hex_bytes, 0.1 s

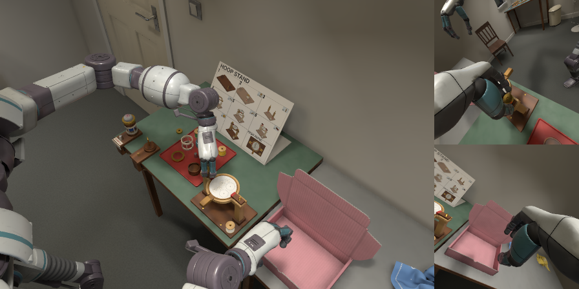R 110 840 369, 31 94 15, 70 -33 64, 56, tips 21 20 153, 30 96 155, 6 96 154. L -66 980 754, -2 100 1, -22 -1 98, 33, tips 21 -31 153, 34 -85 155, 9 -84 155. Base. Camera 1164, -2 75 66, 100 3 0

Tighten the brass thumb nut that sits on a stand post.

80080080080080080088E8008008008008008008008008008007FB7FC8047F3633B81800800800800800800800800800800800800
